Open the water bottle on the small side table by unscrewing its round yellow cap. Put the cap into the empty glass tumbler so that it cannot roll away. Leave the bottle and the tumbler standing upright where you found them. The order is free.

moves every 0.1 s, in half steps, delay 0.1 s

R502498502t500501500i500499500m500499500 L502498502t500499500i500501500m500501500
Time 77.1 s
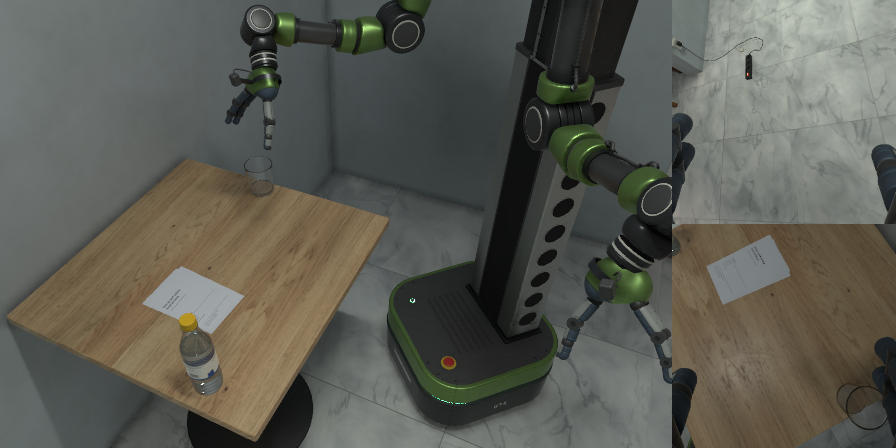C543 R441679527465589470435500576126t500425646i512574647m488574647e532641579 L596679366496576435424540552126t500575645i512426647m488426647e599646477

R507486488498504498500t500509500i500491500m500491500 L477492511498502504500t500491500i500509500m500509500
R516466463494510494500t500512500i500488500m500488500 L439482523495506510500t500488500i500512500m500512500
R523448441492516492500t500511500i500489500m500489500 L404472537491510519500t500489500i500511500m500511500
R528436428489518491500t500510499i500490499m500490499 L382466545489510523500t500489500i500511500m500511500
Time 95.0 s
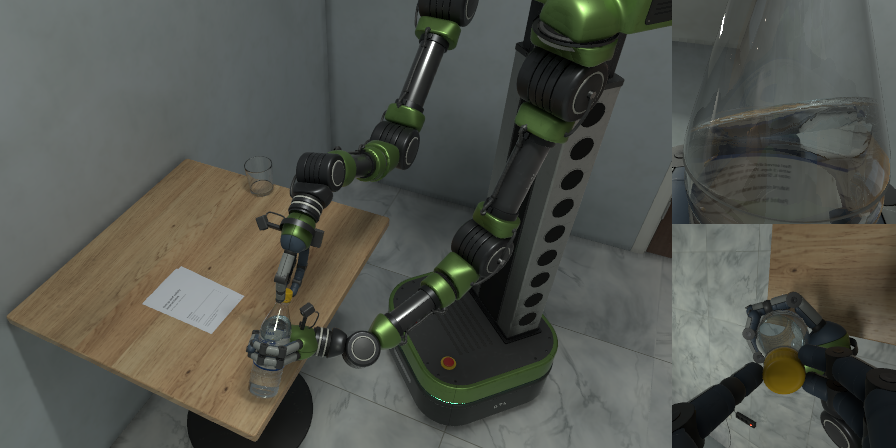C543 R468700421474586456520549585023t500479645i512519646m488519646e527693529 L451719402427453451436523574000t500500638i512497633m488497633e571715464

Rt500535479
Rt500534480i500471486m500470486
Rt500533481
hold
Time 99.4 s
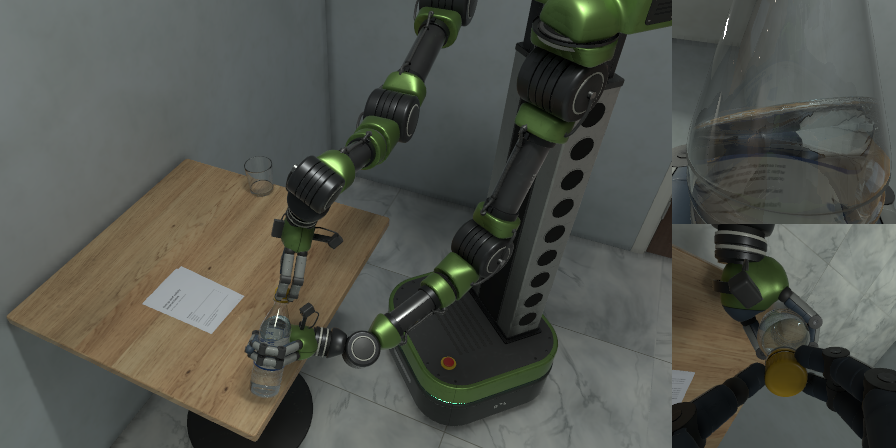C543 R468699420475586454538465414020t500480644i512516645m488518646e526664508 L451719401426453451437522574000t500500640i512498633m488499632e571715464

R502496506540378568500
R502496506538378568500
R502496506538378568500
R502496506536378566500
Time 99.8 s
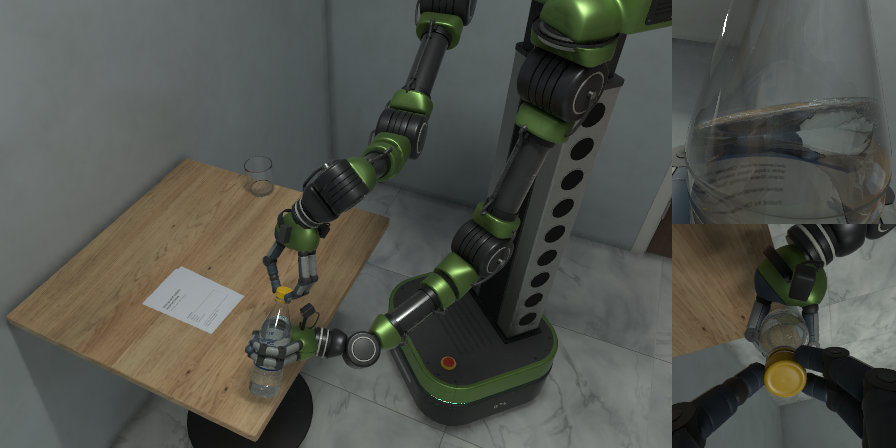C543 R468699421476586456589502455020t500480644i512516645m488518645e531679515 L451719401426453451437521575000t500500640i512498633m488499632e571715463

R502496506536378566500
R502494506534384564500
R502486508523414549500
R507478510
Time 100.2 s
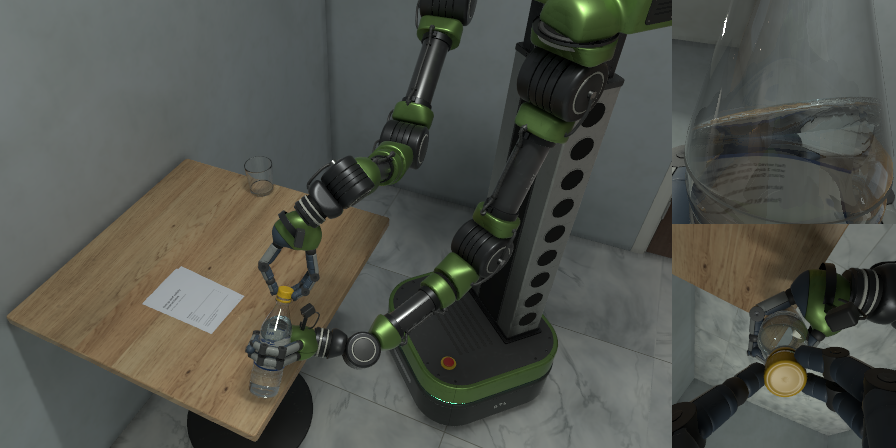C543 R468699421476587457594532513020t500480644i512516645m488518645e532687521 L451719401426453452437522575000t500500640i512498633m488498632e571715463

R511464517
R513456523t500530486i500479491m500475489
R511462521500498502500t500525489i500483493m500479491
hold
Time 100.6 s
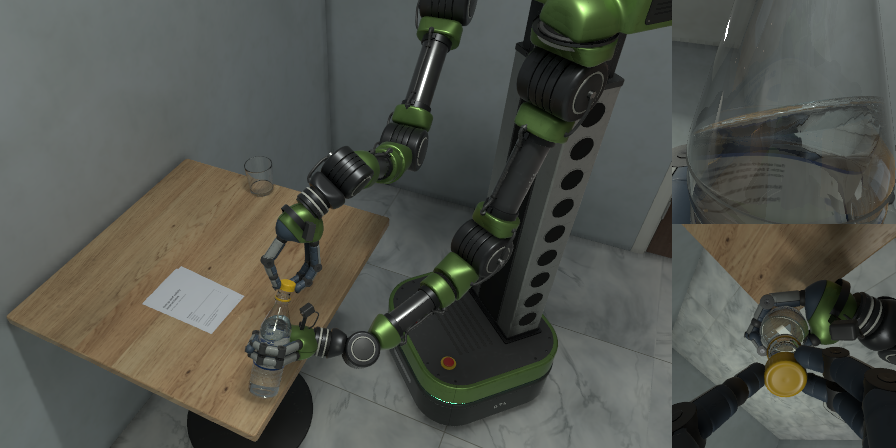C543 R469695423474586456584543534020t500480644i512516645m488518645e532691524 L451719402427452451436523574000t500500640i512498633m488498632e571715463

Rt500525490
hold
hold
R493496546494512498500 L494494500506498496500
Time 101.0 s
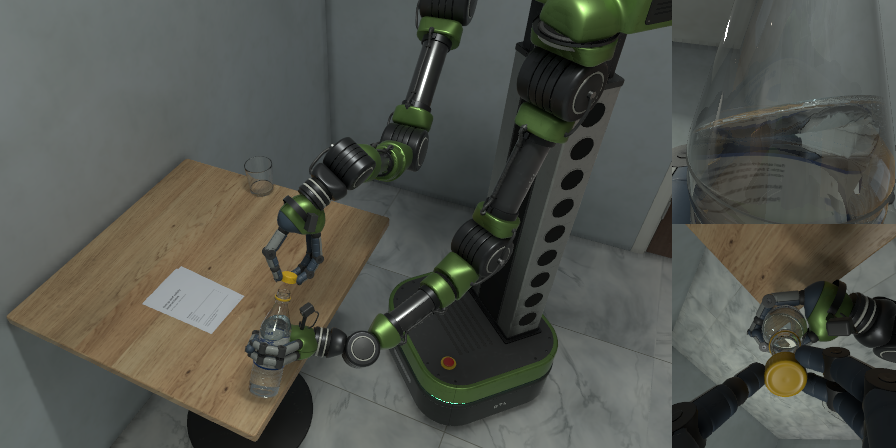C543 R470692424474586456584543534021t500480645i512517645m488519646e533691524 L451719402427452451436523574000t500500640i512498633m488498632e571715463

R483496589488526497500 L486494501512498493500
R475498628482536495500 L478494501518498491500
R474500640480542495500t500527488i500481492m500477490 L474494503520500491500
R474504644478544495500t500530485i500478490m500474488 L472494502522500491500
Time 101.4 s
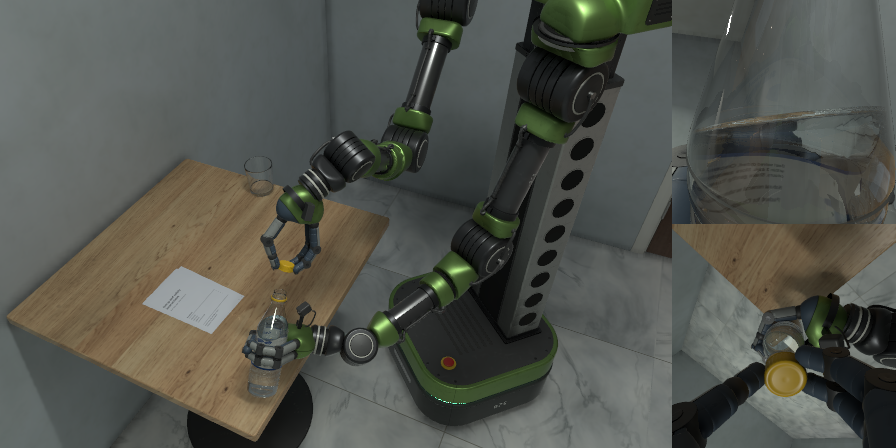C543 R468692434471584455587543524021t500480645i512517645m488519646e533696530 L449719401426456448436521574000t500500640i512498633m488498632e571715464

R474506642478546495500t500533482i500476488m500472486 L472494500522498491500
R474508640478546495500t500535481i500474488m500470486 L470494500521498489500
R472510638480546495500 L468492500519498489500
R471512636480546493500t500534482 L466492500519498489500
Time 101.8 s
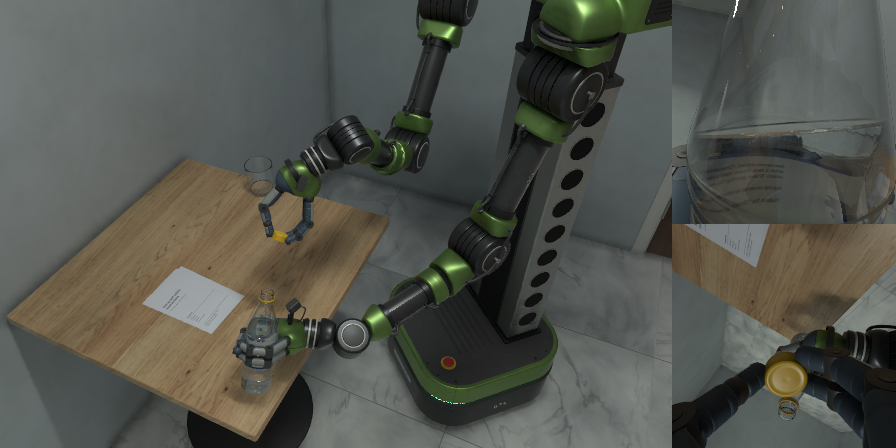C543 R463693455462579453591542497020t500480644i512516645m488519646e536706542 L445719401425466444436515576000t500500640i512498633m488498632e569715464

R471514636480546493500 L464494500519500489500
R471516634480546495500 L462494500521500489500
R473518632480546495500 L460494500521500489500
R473518630478544495500 L458494500521500489500
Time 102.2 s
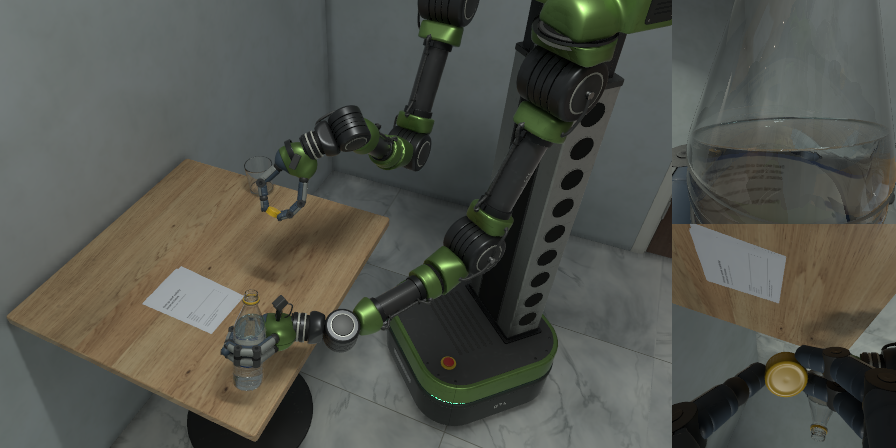C543 R458695476453576454588537471020t500480644i512516645m488519646e539712553 L439719400423476440437511577000t500500640i512498633m488498632e566714464

R473520630478544495500 L454496503519500489500
R473522630478546495500t500532484i500476489m500471487 L450496501519500489500
R473522628480546495500t500527488i500480492m500476489 L446498501519500489500
R473524626480546495500t500529486i500478491m500474488 L444502501517500489500
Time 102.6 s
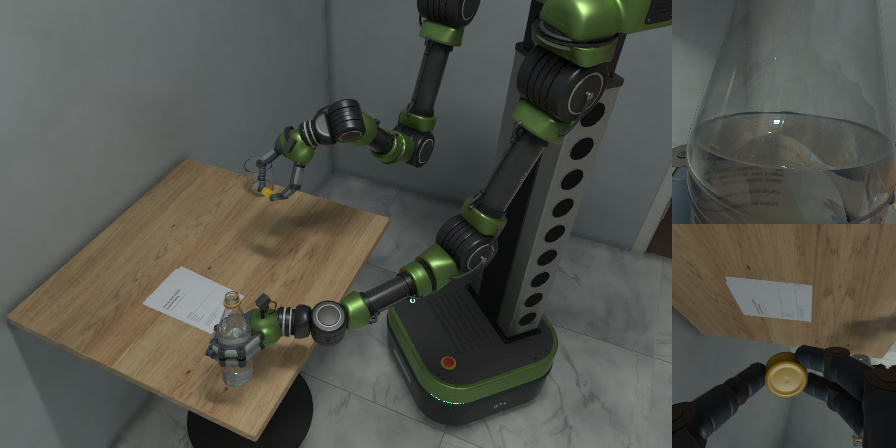C543 R453699499444571458578528444020t500480644i512517645m488519646e543717565 L431719400422488438437505578000t500500640i512498633m488498632e559711462

R473526626480544493500t500526488i500481492m500476489 L444506503516500491500
R473526626480544493500t500525489m500477490 L446510503514502491500
R473528624480546495500t500524490i500482493 L450516501512502493500
R473530624480546495500 L456520502510502493500
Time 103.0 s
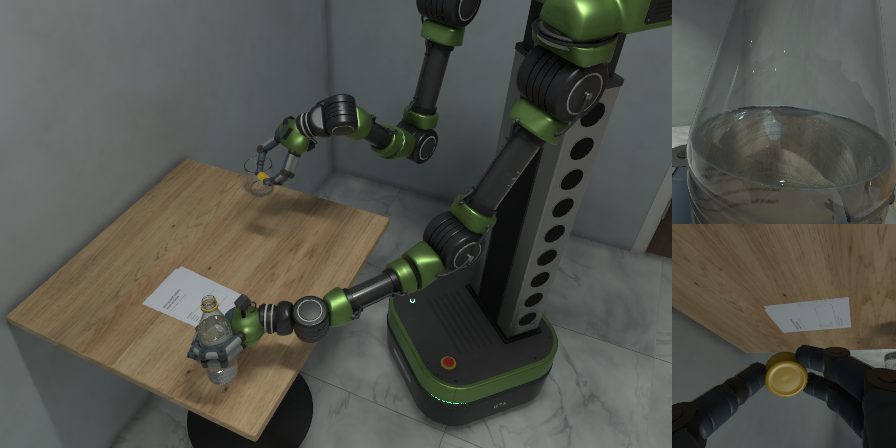C543 R448702515438569463565519427021t500480644i512517646m488519646e545719571 L423720400422495438437502578000t500500640i512498633m488498632e554707460

R473530622480546495500 L464524502
R475532622480546495500 L472526504
R475534620480546495500 L478528501
R475538620480546495500 L484530501502502498500
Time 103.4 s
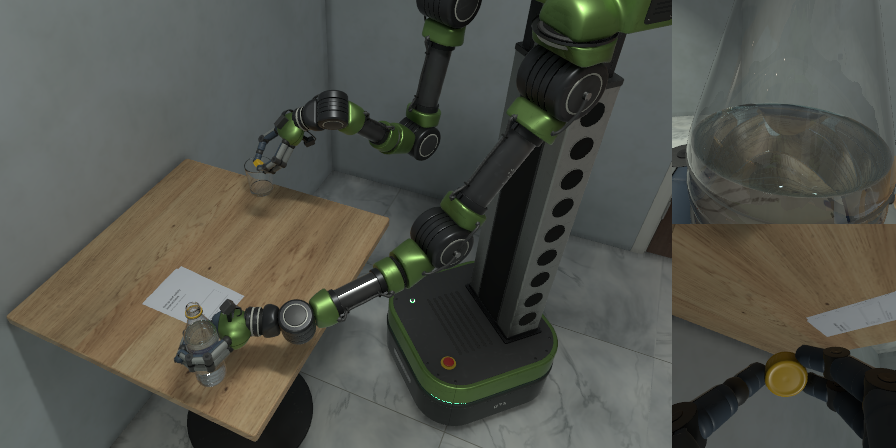C543 R443708537431567473543507410021t500480645i512517646m488519646e548720578 L416725400421500438438500579000t500500640i512498633m488498632e545701457

R473540620478544495500t500526488i500480491 L490528501
R472544618478544495500t500525489i500482492 L494526502
R474548614480542493500 L498522502
R479550597484538495500 L500518502
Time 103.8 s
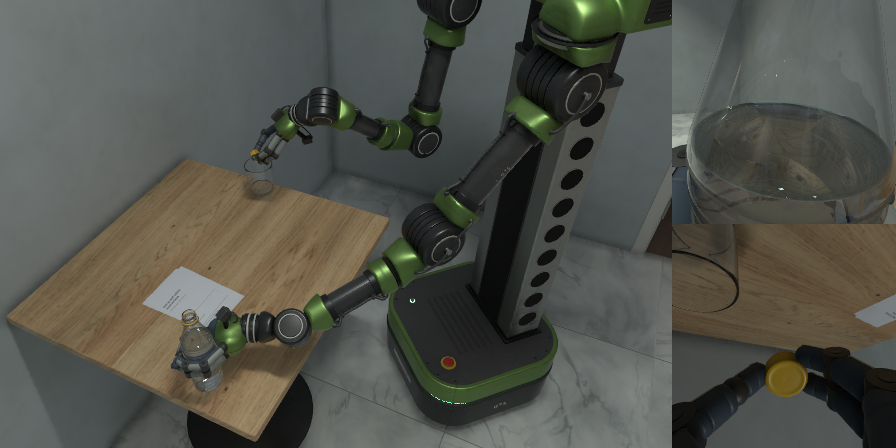C543 R439714553428566480523496403021t500480645i512517646m488519646e550720581 L414730400421500439439500579000t500500640i512498633m488498632e542698456

R484550577488530497500t500526489i500480492m500476490 L502514502
R491538549492520498500t500524490i500482493m500478491 L502508500
hold
R501508512
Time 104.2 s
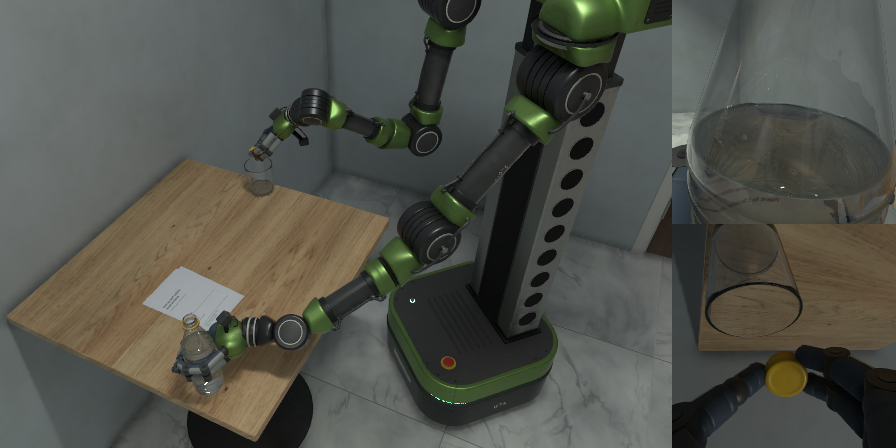C543 R436721566427567488506488401021t500480645i512517646m488519646e550721583 L414732400421500439439500579000t500500640i512498633m488498632e540695455

hold
hold
hold
hold
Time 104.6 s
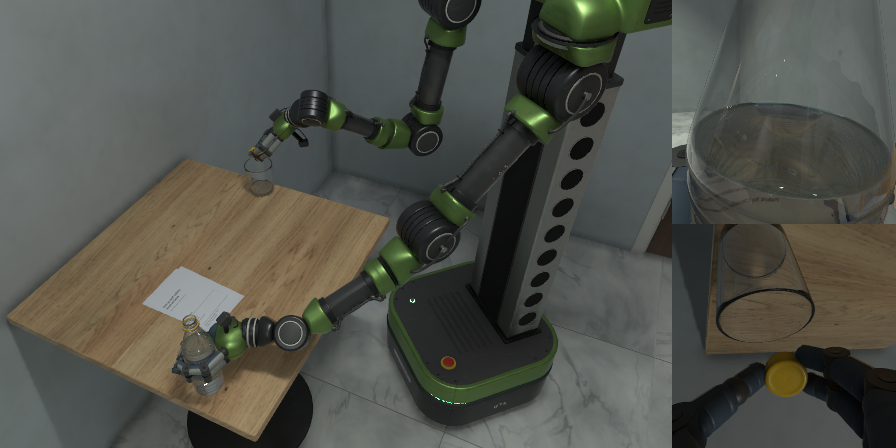C543 R436723568426567489504487401021t500480645i512517646m488519646e551721583 L414733400421500439439500579000t500500640i512498633m488498632e539695454

hold
R502498498
hold
hold
hold
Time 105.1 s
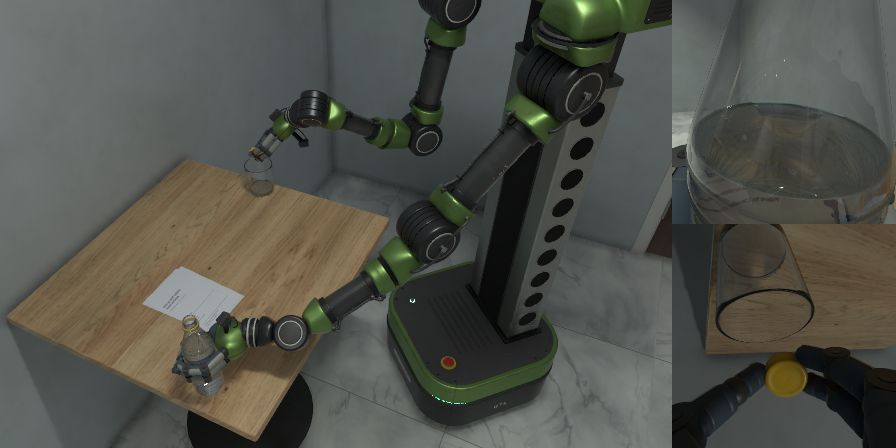C543 R436723568426567489504487401021t500480645i512517646m488519646e551721583 L414733400421501439439500579000t500500640i512498633m488498632e539695454

hold
R504516506 L502498502t500488493i500508495m500509494
R507532510 Lt500499500i500501500m500501500
R507540512 Lt500502500i500498500m500498500
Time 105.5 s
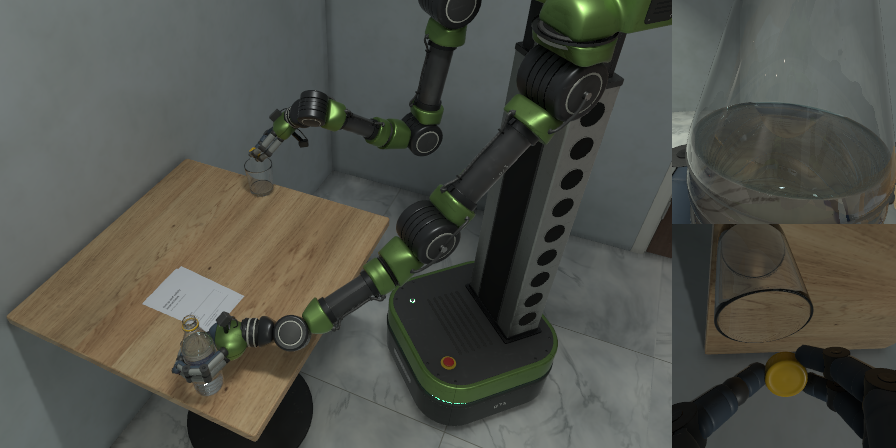C543 R436724568426567489504487401021t500480645i512517646m488519646e552721583 L414733400421501439439500579000t500501640i512498633m488498633e539695454

R504538508 Lt500503500i500497500m500497500
R502526504 Lt500504500i500496500m500497500
R502514502 Lt500516503i500487506m500487506
Lt500534505i500471510m500471510
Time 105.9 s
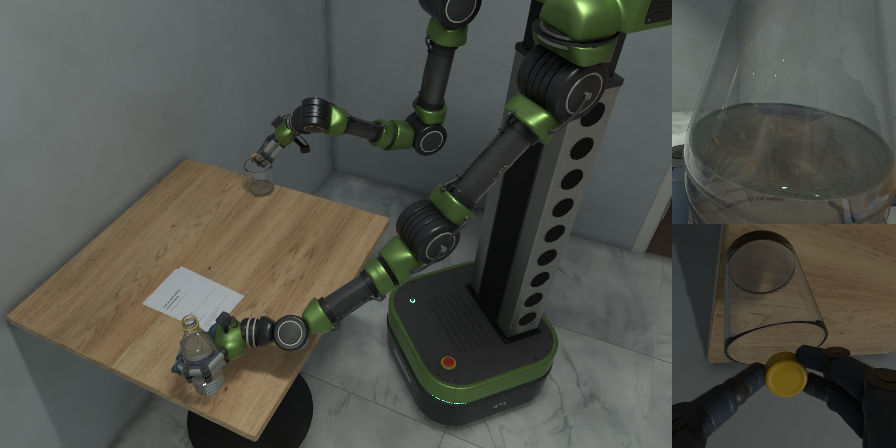C543 R436729569426567489504487401021t500480645i512517646m488519646e554721584 L413733400421501439439500579000t500504639i512496633m488496632e539695454

Lt500546503i500453511m500452511
Lt500539502i500443505m500448507
Lt500527501i500464503m500465504
Lt500512501i500487501m500487501
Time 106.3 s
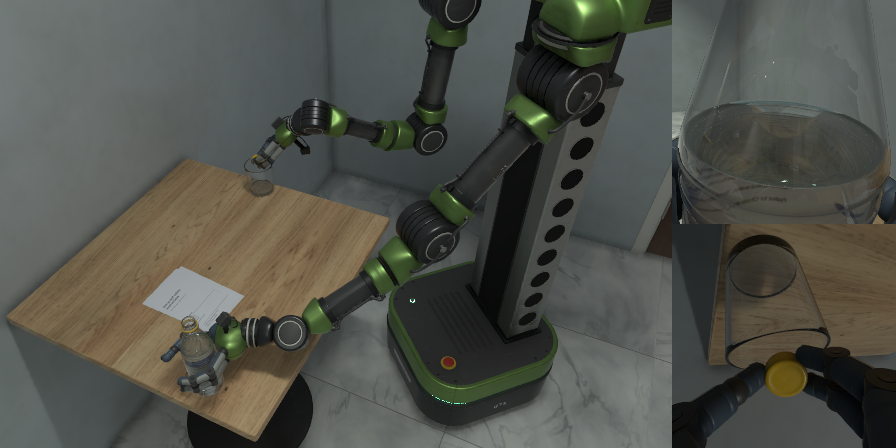C543 R436730569426567489504487401021t500480645i512517646m488519646e554721584 L413733400421501439439500579074t500545645i512454646m488454646e539695454

Li500505501m500502501
Lm500506500
L504496500m500504500
Li500502500
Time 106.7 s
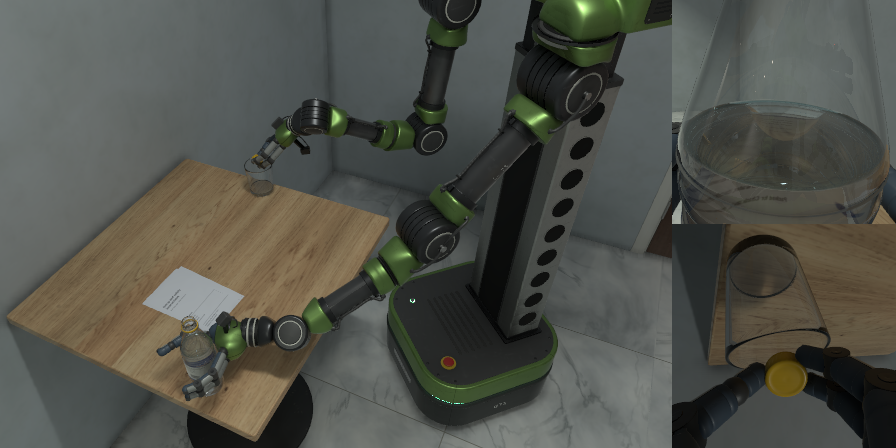C543 R436730569426567489504487401021t500480645i512517646m488519646e554721584 L413733400421501439439500579098t500557645i512442646m488442647e539695454

hold
L502498500
hold
hold
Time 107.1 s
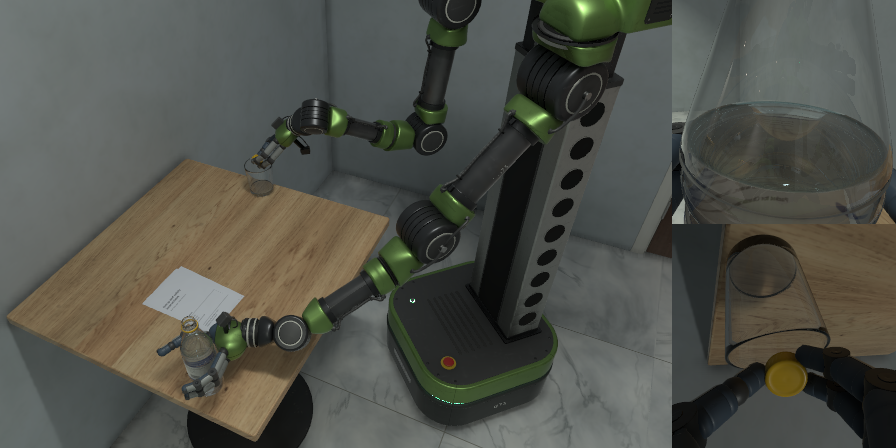C543 R436730569426567489504487401021t500480645i512517646m488519646e554721584 L414733400421501439439500579096t500557645i512444646m488444646e539694454

L502496500500500502500
Rt500513496i500491497m500488496
Rt500500499i500499500m500499500
Rt500499500i500501500m500501500
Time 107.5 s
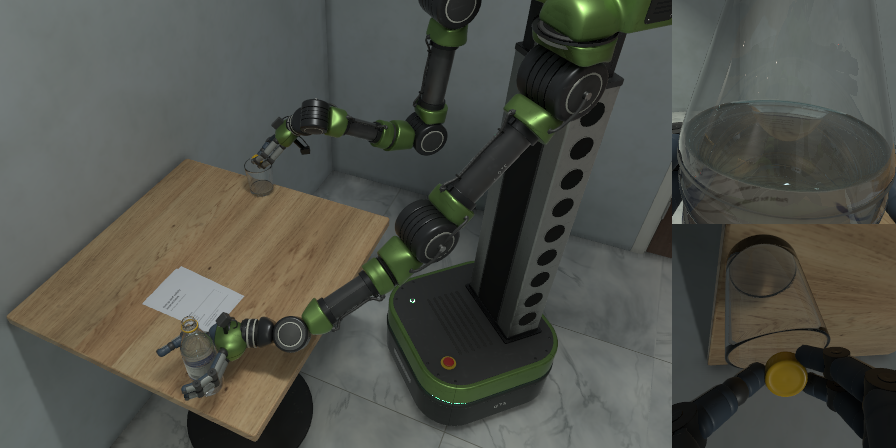C543 R436730569426567489504487401022t500479645i512517646m488519646e554721584 L413733400421500439439500579096t500557645i512444646m488444646e538694454

Rt500498500i500502500m500503500 L504498502
Rt500497500i500504500m500504500
Rt500497500i500504500m500504500
hold
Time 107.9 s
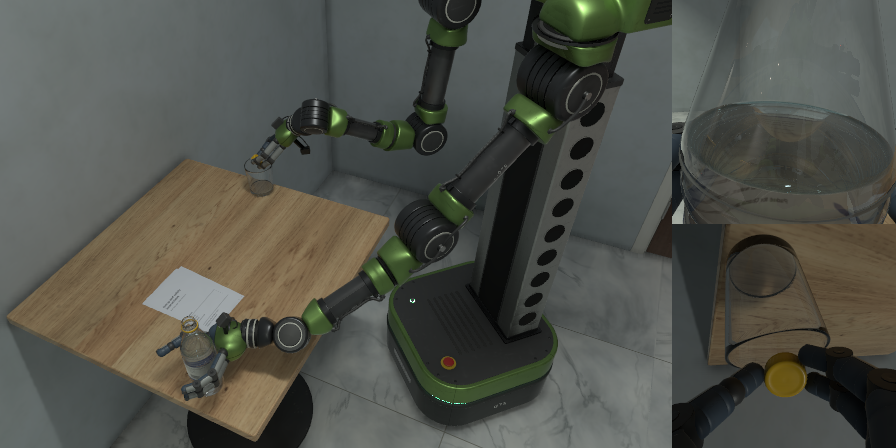C543 R436730569426567489504487401027t500477645i512520646m488522646e554721584 L413733400421500439439500579096t500557645i512444646m488444646e538694454

Ri500504500
Rt500499500m500501500
Rt500499500i500503500m500501500
R504488502 L515494511
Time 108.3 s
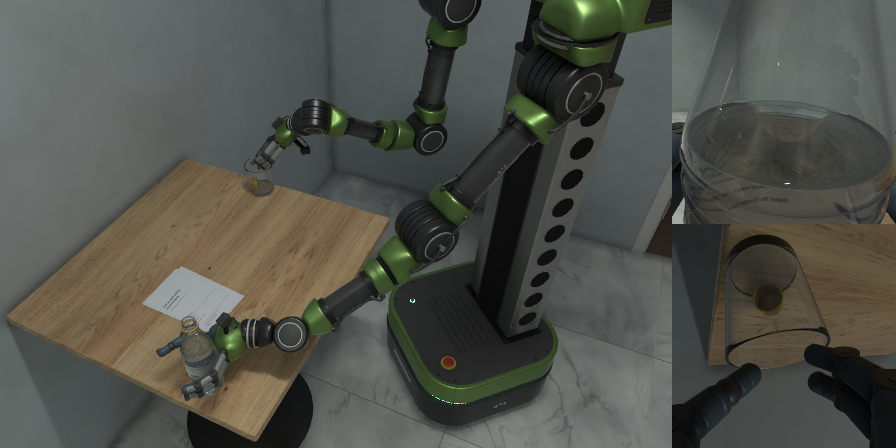C543 R436730569426567489504487401033t500474645i512524646m488525646e554721584 L413733400421500439439500579096t500557645i512444646m488444646e538694454

R510468501t500499500 L533490526
R518446503 L559484545
R528434504 L579472560
R536432506 L594458569
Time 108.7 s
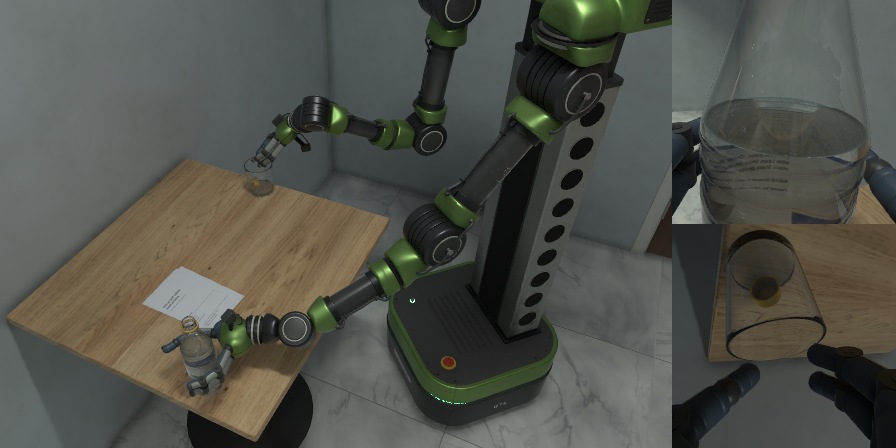C543 R438725569426567489504487401035t500473645i512525646m488525646e554721584 L418732404421501439439500579096t500557645i512444646m488444646e550705460

R542434508 L598444573
R550438507 L596430571
R555442509 L588418565
R552452507 L573418556
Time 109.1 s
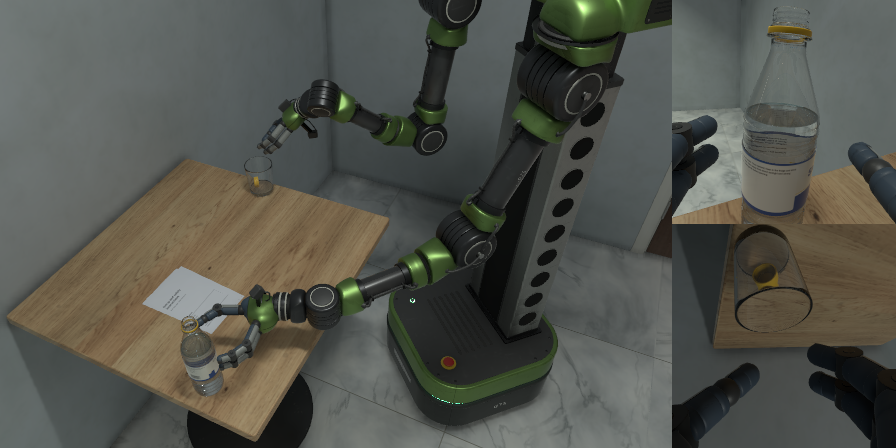C543 R443716570426567489504487401035t500473645i512525646m488525646e554721584 L431726414421501439439500579096t500557645i512444646m488444646e565714468

R538468506 L550440537
hold
R508494502
hold
